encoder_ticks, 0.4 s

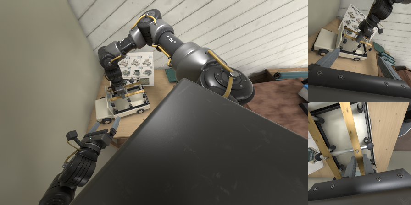R joints 91 33 -114 96 -67 -1 95, 525 -264 205, 0 0 -100, -85 53 0, 20. L joints 21 19 -57 134 -21 -57 -113, 386 -68 317, 52 -77 -38, -68 -64 36, 110. Torso joints 927. Base. Head -52 57. Camera 93 -55 789, 33 -42 -84, -79 -62 0
3081,2420,752,3136,1289,2032,3126,20,2287,2264,1398,3572,1804,1395,760,110,927,0,0,2048,1456,2702

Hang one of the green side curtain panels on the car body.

3096,2423,758,3151,1276,2040,3136,27,2286,2264,1398,3573,1805,1395,759,110,927,0,0,2048,1457,2701
